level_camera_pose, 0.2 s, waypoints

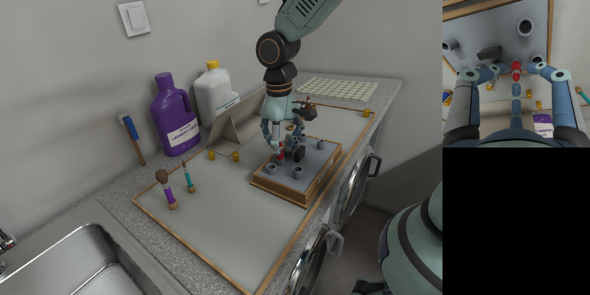R 108 362 531, 0 100 -1, -99 0 -13, 42, tips 0 -29 146, 25 15 146, -25 15 146. Base. Camera 475, -8 55 83, 99 15 0
R527590383500600499401500487042t500500500i500500500m500500500 B500500500

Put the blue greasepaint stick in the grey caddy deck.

R528583386500600499401500487042i500500501m499500500
